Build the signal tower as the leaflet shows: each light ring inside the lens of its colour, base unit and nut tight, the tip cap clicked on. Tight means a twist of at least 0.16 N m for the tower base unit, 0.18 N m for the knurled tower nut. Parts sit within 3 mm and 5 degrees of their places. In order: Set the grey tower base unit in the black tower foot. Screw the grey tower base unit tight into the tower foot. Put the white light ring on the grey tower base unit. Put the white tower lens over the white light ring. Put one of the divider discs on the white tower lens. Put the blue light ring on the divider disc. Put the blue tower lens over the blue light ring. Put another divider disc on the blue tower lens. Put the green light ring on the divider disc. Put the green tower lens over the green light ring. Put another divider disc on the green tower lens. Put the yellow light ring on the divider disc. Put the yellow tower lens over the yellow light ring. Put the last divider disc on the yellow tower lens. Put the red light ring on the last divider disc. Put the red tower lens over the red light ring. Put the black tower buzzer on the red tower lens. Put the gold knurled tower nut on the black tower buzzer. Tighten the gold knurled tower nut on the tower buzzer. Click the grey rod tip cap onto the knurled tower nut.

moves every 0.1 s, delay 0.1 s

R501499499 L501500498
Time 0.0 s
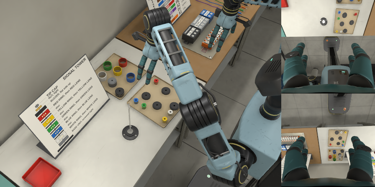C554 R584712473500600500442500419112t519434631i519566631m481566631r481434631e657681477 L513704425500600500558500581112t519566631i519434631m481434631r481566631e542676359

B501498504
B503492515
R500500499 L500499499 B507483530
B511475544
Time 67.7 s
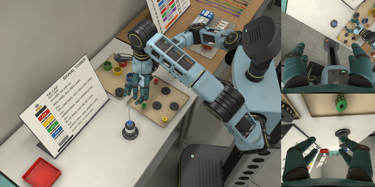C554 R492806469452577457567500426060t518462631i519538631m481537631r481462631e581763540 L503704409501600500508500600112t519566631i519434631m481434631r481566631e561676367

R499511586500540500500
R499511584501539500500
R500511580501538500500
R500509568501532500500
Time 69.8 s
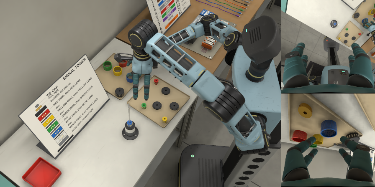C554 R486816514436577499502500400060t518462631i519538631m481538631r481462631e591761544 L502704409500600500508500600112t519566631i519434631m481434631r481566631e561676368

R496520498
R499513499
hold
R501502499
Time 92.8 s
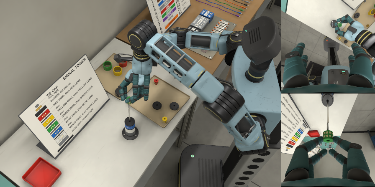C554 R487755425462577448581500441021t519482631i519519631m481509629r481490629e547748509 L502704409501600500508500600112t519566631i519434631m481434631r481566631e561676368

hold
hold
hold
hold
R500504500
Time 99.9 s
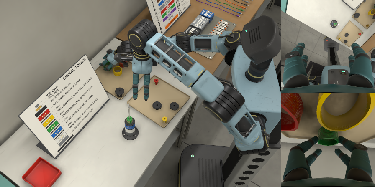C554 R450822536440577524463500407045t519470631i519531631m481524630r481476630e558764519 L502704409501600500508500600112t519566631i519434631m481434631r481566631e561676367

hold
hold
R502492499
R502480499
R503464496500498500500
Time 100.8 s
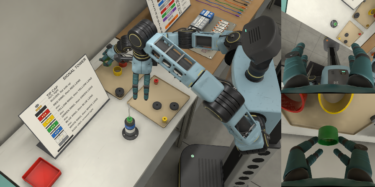C554 R451807532439576520470500405045t519470631i519531631m481522630r481478630e563761527 L502704409501600500508500600112t519566631i519434631m481434631r481566631e561676367

R523456431500468500500
R525458426500466499500
R525459424500465499500
R526459424500465499500
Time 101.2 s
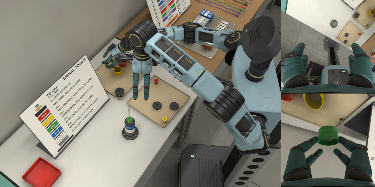C554 R458793511435576499502501400045t519470631i519531631m481522630r481478630e567758533 L503704409501600500508500600112t519566631i519434631m481434631r481566631e561676368

R526459424499464500500
R526458424499464500500
R526458424499464500500
R526458424500465500500
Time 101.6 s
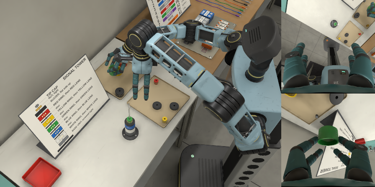C554 R466780487440576475539501408045t519470631i519531631m481522630r481478630e565756532 L503704409501600500508500600112t519566631i519434631m481434631r481566631e561676368

R526458424500465500500
R526457424500465500500
R526457424499464499500
R526459425499465499500
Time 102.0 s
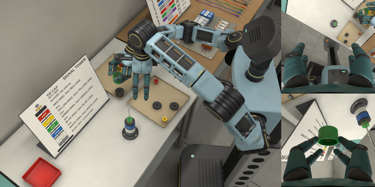C554 R474767463454577455570501429045t519470631i519531631m481522630r481478630e557752525 L502704409501600500508500600112t519566631i519434631m481434631r481566631e561676368

R526461426499467500500
R525469430500472500500
R523479437500480500500
R520489446500488500500
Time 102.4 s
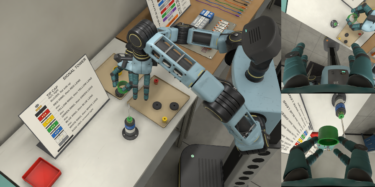C554 R482755439472577442590500457045t519470631i519531631m481522630r481478630e549747514 L502704409501600500508500600112t519566631i519434631m481434631r481566631e561676368

R517497456
R512500469
R508501482
hold
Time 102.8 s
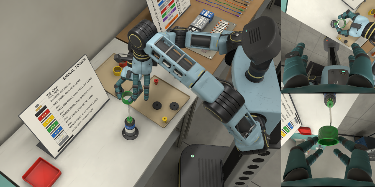C554 R487754426477577441593500464045t519470631i519531631m481522630r481478630e546747508 L503704409501600500508500600112t519566631i519434631m481434631r481566631e561676367

hold
hold
hold
R501504500
R501509501499500500500
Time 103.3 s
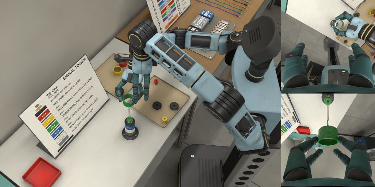C554 R487754425477577440593500464045t519470631i519531631m481522630r481478630e546747508 L502704409501600500508500600112t519566631i519434631m481434631r481566631e561676367

R501515501
R501522501
R501534500
R501548500
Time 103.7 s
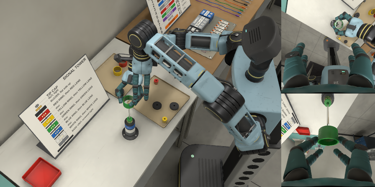C554 R487759425477576440593500464045t519470631i519531631m481522630r481478630e547751509 L502704409501600500508500600112t519566631i519434631m481434631r481566631e561676367

R501558500
R502564500
R502565500
R502561500
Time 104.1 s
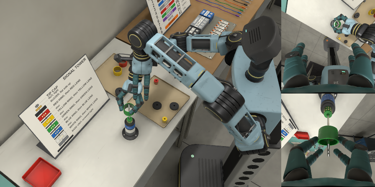C554 R487778425477576440593500464045t519470631i519531631m481522630r481478630e551760511 L502704409501600500508500600112t519566631i519434631m481434631r481566631e561676367

R502549500
R501535500
R501519500
R501508500
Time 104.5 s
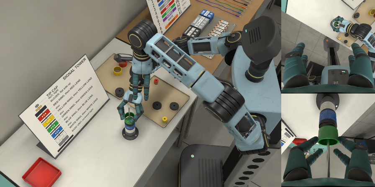C554 R487793425477576440593500464045t519470631i519531631m481522630r481478630e554765511 L502704409501600500508500600112t519566631i519434631m481434631r481566631e561676367

hold
hold
hold
Rt500503500i500496500
Rt500501500i500501500
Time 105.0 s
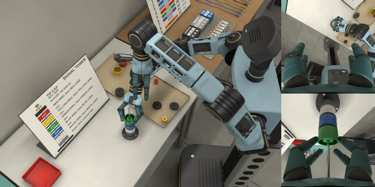C554 R487795425477576440593500464045t519470631i519531631m481522630r481478630e554765511 L502704409501600500508500600112t519566631i519434631m481434631r481566631e561676367

R501498500t500498500i500502500m500502500r500498500
R502498503t500496500i500504500m500505500r500495500
R506499512t500491500i500508500m500513501r500487501
R511500523t500493500i500506500m500513501r500487501
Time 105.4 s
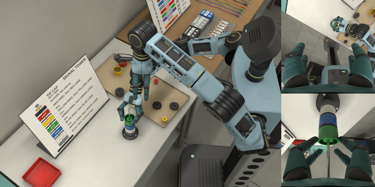C554 R488794426477576440593500464054t519465631i519535631m481527630r481473630e555765512 L502704409501600500508500600112t519566631i519434631m481434631r481566631e561676367

R517501535500498500500t500497500i500503500
R522503544500496500500
R531510551501488500500r500497500
R539517555500480500500
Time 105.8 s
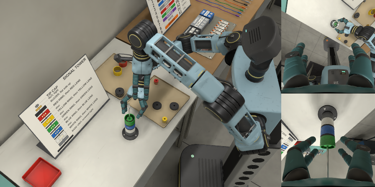C554 R494795438478576439594500467060t519462631i519538631m481536631r481464631e562766522 L503704409501600500508500600112t519566631i519434631m481434631r481566631e561676367

R547525557500473499500m500501500
R551529558500468499500
R553530558500465499500
R551529556500466500500
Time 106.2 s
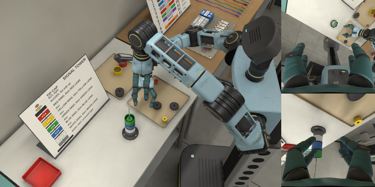C554 R509804457498577436600501498060t519462631i519538631m481537631r481462631e574765534 L503704409501600500508500600112t519566631i519434631m481434631r481566631e561676367

R544525547500471499500
R534519535500477499500
R521511521500485499500
hold
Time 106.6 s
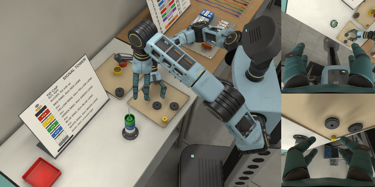C554 R521811470516576437597500525060t519462631i519538631m481537631r481462631e581764539 L503704409501600500508500600112t519566631i519434631m481434631r481566631e561676368

hold
R502500500
hold
hold
R503509492
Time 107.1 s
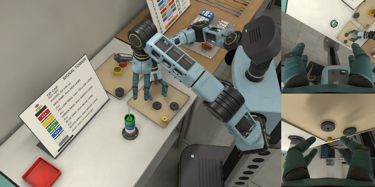C554 R522811471518576438596500528060t519462631i519538631m481537631r481462631e581764539 L503704409501600500508500600112t519566631i519434631m481434631r481566631e561676368

R505519485
R506528482
R506530484
R504528489
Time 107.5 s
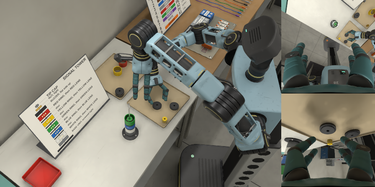C554 R524819466518576438596500528060t519462631i519538631m481537631r481462631e580767537 L502704409501600500508500600112t519566631i519434631m481434631r481566631e561676368

R503524493
R502516496
hold
hold
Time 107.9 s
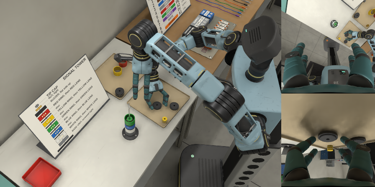C554 R524825465518576438596500528060t519462631i519538631m481537631r481462631e580769535 L503704409501600500508500600112t519566631i519434631m481434631r481566631e561676368

hold
Rt500506500i500494500m500494500r500506500
R501500499501500500500t500512500i500488500m500488500r500512500
hold
Rt500502499i500495499m500496499r500504499
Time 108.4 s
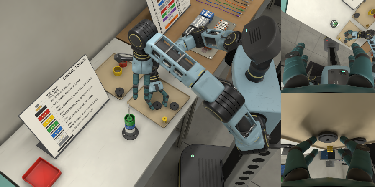C554 R524825465518577438596500528048t518469632i519533632m481530631r481469631e580769535 L503704409500600500508500600112t519566631i519434631m481434631r481566631e561676368

Rt500503499i500493499m500495499r500505499
hold
Rt500506500i500492499m500495500r500505500
R501498500
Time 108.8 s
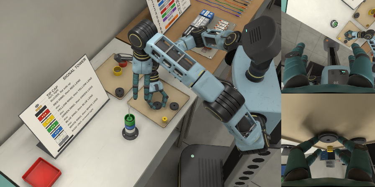C554 R524825465518577439596500528045t518470631i519531631m481524630r481476630e580769535 L503704409501600500508500600112t519566631i519434631m481434631r481566631e561676368

R501488500
R501475499
R499459497500501500500t500504499i500493499
R496447493500502500500
